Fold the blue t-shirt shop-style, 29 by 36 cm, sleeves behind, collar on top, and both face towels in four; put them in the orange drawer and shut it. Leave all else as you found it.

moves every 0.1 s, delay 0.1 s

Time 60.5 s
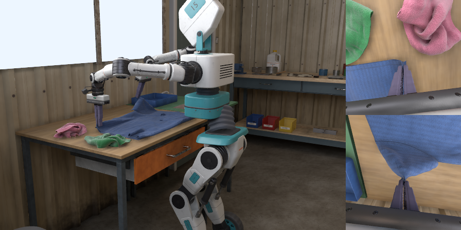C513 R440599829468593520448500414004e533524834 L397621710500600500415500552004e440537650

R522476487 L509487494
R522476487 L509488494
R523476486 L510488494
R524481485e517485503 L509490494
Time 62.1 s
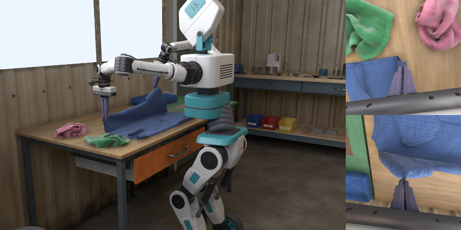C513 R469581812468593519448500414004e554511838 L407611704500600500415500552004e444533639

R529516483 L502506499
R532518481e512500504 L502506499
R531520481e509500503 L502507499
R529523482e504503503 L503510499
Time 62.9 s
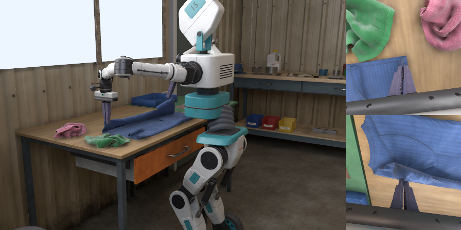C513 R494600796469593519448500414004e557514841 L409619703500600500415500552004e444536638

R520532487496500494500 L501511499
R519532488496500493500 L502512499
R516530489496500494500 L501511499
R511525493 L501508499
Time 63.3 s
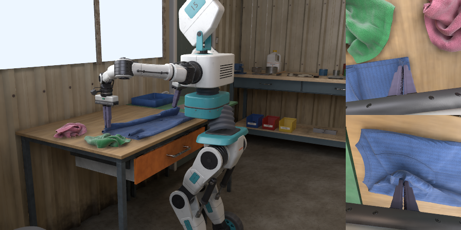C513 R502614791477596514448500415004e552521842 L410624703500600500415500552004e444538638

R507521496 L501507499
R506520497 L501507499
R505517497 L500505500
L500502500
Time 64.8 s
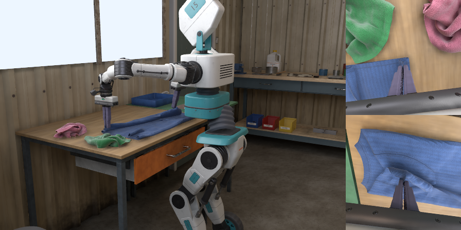C513 R498608793478597513448500415004e554518842 L409622703500600500414500551004e443537639

R469472519 L495491503
R467474521 L495492503
R467474521 L495492503
R466474521e494493495 L495491503
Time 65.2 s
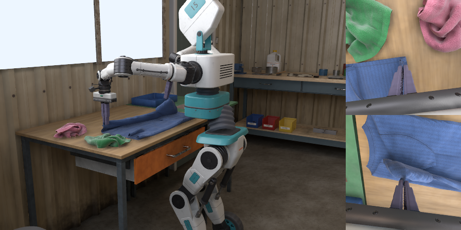C513 R484596802479597513448500415004e555515841 L407618705500600500414500551004e443535641

R470478519e492493494 L495492503
R489495507 L496498502
R510513494 L498505501
R520522488 L499507501
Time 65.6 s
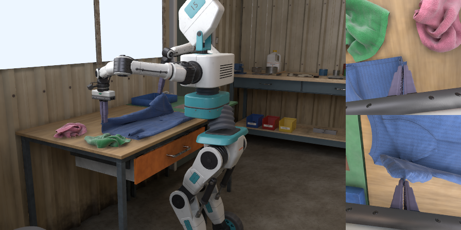C513 R479593805479597513448500414004e553514840 L405617706500600500414500551004e442535642

R521524487 L499507501
R519526488 L500509500
R518529489 L501510499
R517530489e496508502 L501510499
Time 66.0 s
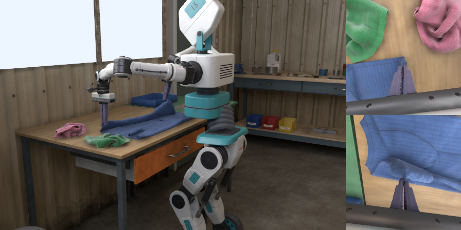C513 R487605800478597514448500415004e553518841 L405621706500600500414500551004e442536643

R517529489e494508501 L501509499
R514528491e492512501 L501509499
R511527493e493512502 L501508499
R510526494e493512502 L501508500
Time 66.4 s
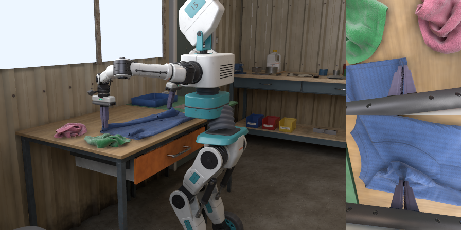C513 R493618796478597513448500415004e550523842 L405625705500600500414500551004e442538643

R508523495e493513502 L501507500
R505514497e495507500 L501505500
R502505499 L500502499
hold
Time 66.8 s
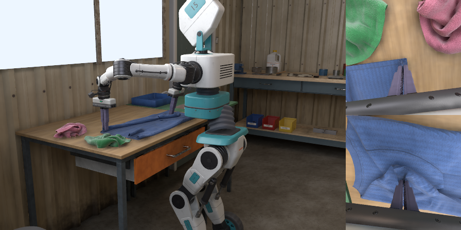C513 R496624795478597513448500415004e548526842 L406627705500600500414500551004e442539643

L500500500
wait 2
R502499499498500497500 L501500500500500500509
R505499497496500494500 L501500499500501500522
R506498496496499494500 L501500499
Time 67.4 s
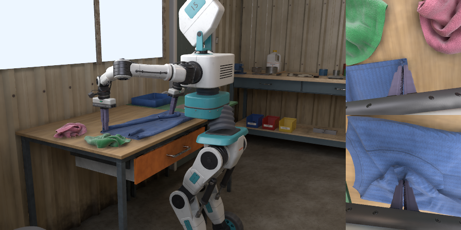C513 R496624794481598511448500415004e548526842 L406627705500600500414500551004e442538642

R506498496496499494507 L501500499
R506499496496500493500 L502499499
R506500497496500492518 L504499498
R506500497495500492500 L504500498
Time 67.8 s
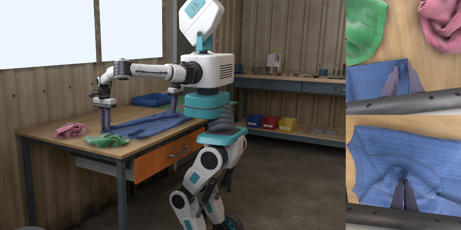C513 R499623793491599505449500414004e549526842 L407627705500600500415500552026e442538641

R506500496495500493500 L504500497
R509500494497500496500 L508500495
R513500492 L511500493
R514500492 L513499493
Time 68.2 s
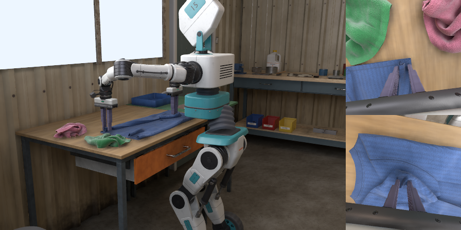C513 R503623790500600499449499414022e549527843 L410627703500600500415500552026e444539638

R514500492e501496499 L513499493
R514500492 L513500492
R513498492500500499512 L513497492500500500510
R508483497 L511483493e507492489
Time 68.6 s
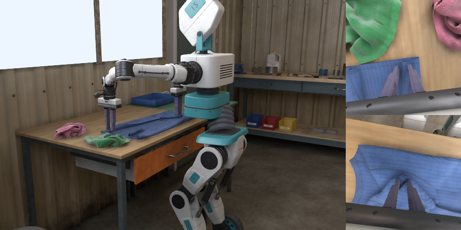C513 R509623787499600500449499414022e550525843 L415626699500600500415500552026e446539633

R502467503500500500524 L510468494500500500520
R500460505 L510462494
R500462505 L509464494
R500477503 L505478496
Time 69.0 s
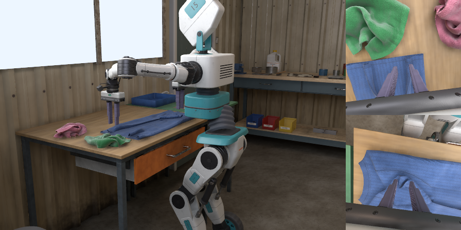C513 R510609788499600500449499414046e558519843 L420613697499600500415499552046e450535627

R500493501
hold
hold
hold
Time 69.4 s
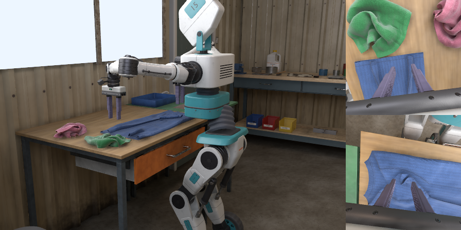C513 R510605788500600500449499414046e558518843 L421609696500600500415500552046e450534627

hold
R496501508498507500500e507501502 L515500513501500499500
R492501515495515500500e516505506 L530499527503500498500
R491501518494517501500 L536498532503500498500
R491502518494517501503 L536499531503500498503
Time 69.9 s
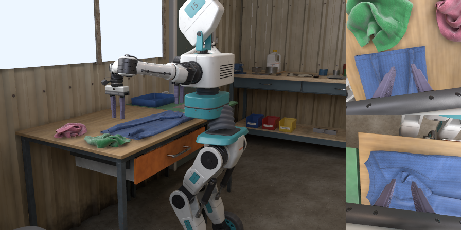C513 R508605793499600495437496423046e564520845 L429609703501600503415500552046e448533631

R491501518495517501500 L535500530504500498500
R491501518495517501500 L535499530504500497500e492494519
R491501517495517501500 L536499531503500497500e491491522
R491501517495517501500 L535499531503500498500e491492524
